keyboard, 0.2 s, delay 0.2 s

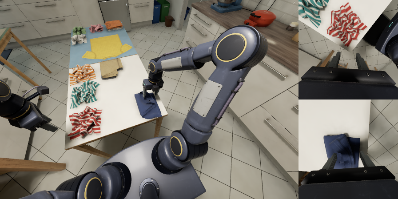R 7 567 413, -16 98 -6, 92 17 34, 73. L -415 440 163, 0 100 0, 76 0 -65, 49. Base. Head -23 57. Camera 1441, 0 84 55, 100 0 0

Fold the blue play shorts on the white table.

R> a9 s2 i2 l5 z13
